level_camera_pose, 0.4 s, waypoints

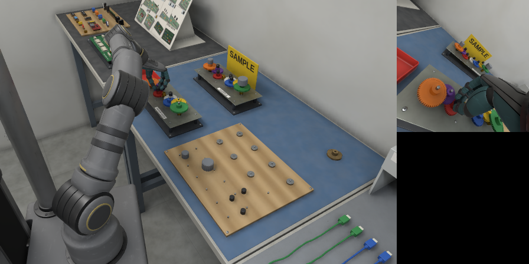R -130 598 966, 0 100 0, 97 0 25, 8, tips 12 28 105, 20 47 106, 6 51 106. Base. Camera 669, 1 64 77, 100 -1 0
R467650491500600500597500525008t500500500i500500500m500500500 B500500500

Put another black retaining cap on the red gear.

R468649491500600500597500525020t500495500i500507500m500504500
